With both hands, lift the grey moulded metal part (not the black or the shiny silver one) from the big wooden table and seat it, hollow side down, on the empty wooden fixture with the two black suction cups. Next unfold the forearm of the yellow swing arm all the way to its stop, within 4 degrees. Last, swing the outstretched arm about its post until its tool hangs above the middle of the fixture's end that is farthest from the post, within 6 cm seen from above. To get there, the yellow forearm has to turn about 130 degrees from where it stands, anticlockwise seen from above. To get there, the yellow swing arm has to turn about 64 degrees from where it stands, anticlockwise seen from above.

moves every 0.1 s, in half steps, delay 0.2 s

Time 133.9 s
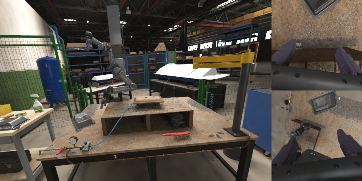C514 R337445668492595471449521584094e386434739 L384633598464593503515503599094e485575608

hold
Re510496501
Re526488503
Re534484504
Re536486504
Re534488504
Re530488503
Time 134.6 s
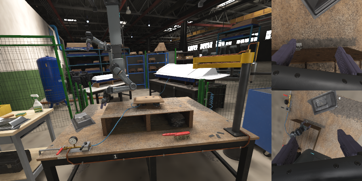C514 R337445668492596471449521584094e393431740 L384633598464593503515503599094e485575608

Re529490502
Re527492500
Re525494499
R497510503496496499482 L496496501503502503460
R493530510492488493500 L488490505508506509460
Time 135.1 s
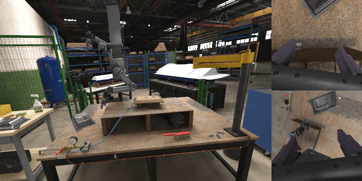C514 R337445668492595471449521583094e400429740 L384633598464593503515503599094e485575608

R488550519486480490500 L478484510513510512460
R484568527481474488500 L473480515516516517500
R478582533475470486500 L466474515519520520500
R476594539468468487500 L461468518522522523460
R474598538465472492500e465534584 L459464519524526524460e481500451
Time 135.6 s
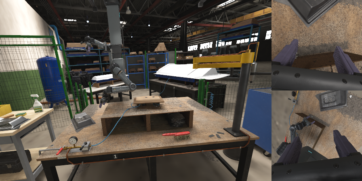C514 R334460674509590457436538567076e393432754 L378628601453586519527493596070e483575602

R472598540463476498500e466542588 L460464522524528524460e478492433
R469596541464480502500e465550584 L459464519522530523460e474488426
R467598541465484505500e465558579 L457462521521530523473e464488423
R467598541466488509500e468564576 L457462521517532520500e453496432
R467600542469492514500e470570575 L458464521517534520500e443502440
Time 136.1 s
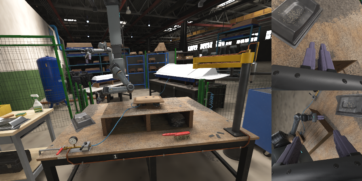C514 R325488685523570433426557534076e383445777 L366618607446567550554483582000e476573583

R464598544474494517500e476574570 L456464523515536519500e435492429
R464598544478498519500e477578564 L456464523511538518500e427484422
R462600543481502522500e483580558 L455464520510538517500e415476419
R462602543485502523500e487580550 L454466522506538514500e405472425
R464602546491502524500e490578543 L452468521502540513500e391466431
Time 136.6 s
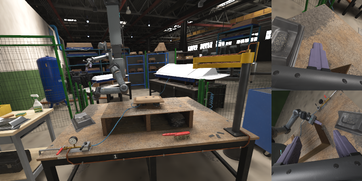C514 R315516697516555418416551517076e376466796 L354608613458551575582486556000e457570563

R461604547497504526500e491574537 L446470522499540512500e379462442
R464602546501504525500e492568529 L444474521493538508500e374460455
R466596544506502523500e490562520 L444480519490536507500e374468476
R467592542510500522500e488556511 L443482517486532506500
R466594544514496523500e484552504 L438484520480528503500
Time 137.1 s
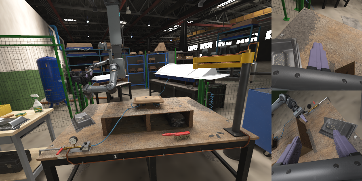C514 R305544709502554416407531518076e373486805 L339601619483550585597495522000e424560549

R468598545517494522500e482542497 L431488522477526502500
R468602547522492519500e476534489 L425492522472520502500e378466527
R467608549526486518500e466530480 L423496521470512502500e388444522
R467608549527480516500e459524467 L420500518469504499500e401438525
R471606550527478514500e455524460 L420502518471496500500e411440528
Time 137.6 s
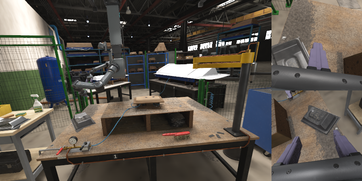C514 R296573722497568427401509513076e367498803 L320598624500569573600499501000e390552555

R474594547526476510500e455520456 L428504519475492501500e430448527
R479580538521478506500e457518454 L440504514479488500500e447458524
R483560529515482504500e466518461 L455504510485488500500e463468519
R490542520512486501500e475514470 L469502508491492502500e478476512
R495520509508492500500 L484502506495496503500e491486504
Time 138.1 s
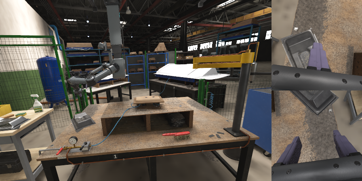C514 R289597733504582443400500493076e355504791 L302599629496583556600499508000e372539562

hold
L500500500500498500500
L500500500
R500500500
B500500501
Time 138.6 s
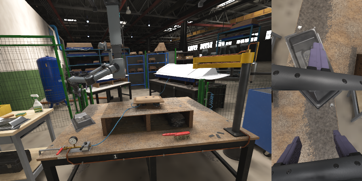C514 R289599734506584446401500489076e353505789 L300599629494584554599500511000e371538563

B501499507
B503496519
B506493534
B509491547
B510489556
B511487564
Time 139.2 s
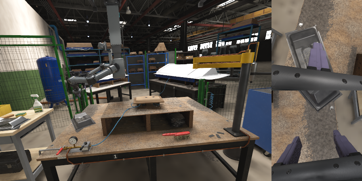C514 R283599725510584446402500482076e340505783 L302600621490584554598500519000e380538560

B512486569
B513486572
B513487571
B512488567
B511489561
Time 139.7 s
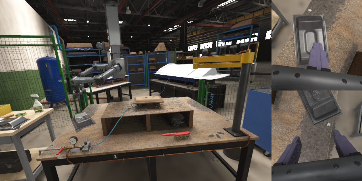C514 R269599690524584451410500457076e309505760 L314599595476584549590500543000e406538555

B510490553
B507491541
B505494528
B503497515
hold
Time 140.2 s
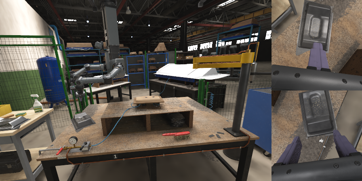C514 R264599661533584457420500440076e291505740 L328599576467584543579500561000e424538557

hold
hold
hold
hold
R500502500 L500502500
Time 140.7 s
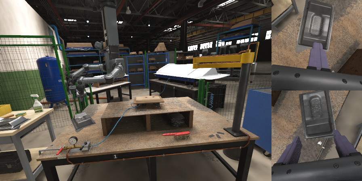C514 R264599659534584457421500438076e290505739 L329599575466584543579500562000e425538557

R500510500e500510500 L500510500e500510500
R500520500e500520500 L500522500e500522500
R501530501e500530500 L501530501e500532500
R500538500e500538500 L500538500e500536500
R500548500e499544499 L500546500e500542500
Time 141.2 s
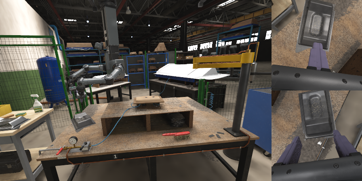C514 R264603659534584457421500438076e290507739 L329603575466584543579500562000e425540557

R500552500e500548497 L500550500e501546501
R500546500e500544500 L500546500e500544500
R500542500e500542500 L500544500e500542500
R500538500e500540500 L500538500e500540500
R500538500e500538500 L500538500e500538500
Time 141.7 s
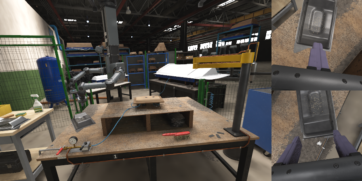C514 R264617659534584457421500438076e290521739 L329617575466584543579500562000e425554557

R500538500e500538500 L500536500e500538500
R500536500e500536500 L500536500e500536500
R500534500e500536500 L500536500e500536500
R500534500e500536500 L500534500e500536500
R499536501e500536500 L500534500e500536500
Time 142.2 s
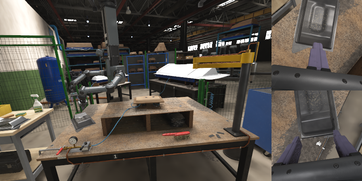C514 R264627659534584457421500438076e290532739 L329628575466584543579500562000e425565557

R500534500e500534500 L500536500e499534499
R500536500e500536500 L500538500e500536500
R500536500e500536500 L500534500e500536500
R500536500e500536500 L500536500e500536500
R500536500e500536500 L500536500e500536500
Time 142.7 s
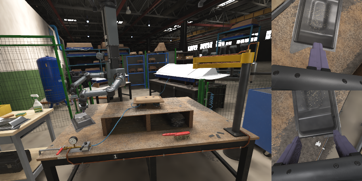C514 R264637659534584457421500438076e290542739 L329638575466584543579500562000e425575557

R500534500e500536500 L500534500e500536500
R500534500e500534500 L500534500e500534500
R500534500e500534500 L500534500e500534500
R500534500e500534500 L500534500e500534500
R500532500e500532500 L500532500e499534499
